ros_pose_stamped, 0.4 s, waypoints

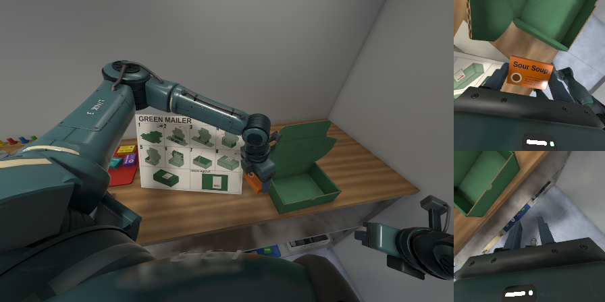R 385 -205 142, 44 5 -90, 10 -100 0, 32. L 431 100 141, 13 -9 -99, -58 -81 0, 79. Base. Head 28 42. Camera 103 39 554, 66 35 -67, 47 -88 0
right_pose: {position: {x: 0.3852, y: -0.2052, z: 0.1425}, orientation: {x: -0.972, y: -0.048, z: -0.229, w: 0.014}}
right_gripper: {position: 0.0321}
left_pose: {position: {x: 0.4315, y: 0.0998, z: 0.1411}, orientation: {x: 0.949, y: -0.305, z: 0.078, w: 0.024}}
left_gripper: {position: 0.0788}
base: {forward: 0.0000, left: 0.0000, turn_left: 0.000}
head: {pan: 0.488, tilt: 0.735}

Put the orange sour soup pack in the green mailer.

right_pose: {position: {x: 0.3851, y: -0.2049, z: 0.1425}, orientation: {x: -0.972, y: -0.048, z: -0.229, w: 0.014}}
left_pose: {position: {x: 0.5211, y: -0.0122, z: 0.1257}, orientation: {x: 0.922, y: -0.373, z: 0.100, w: 0.038}}
left_gripper: {position: 0.0774}
base: {forward: 0.0001, left: 0.0000, turn_left: 0.000}
head: {pan: 0.487, tilt: 0.735}
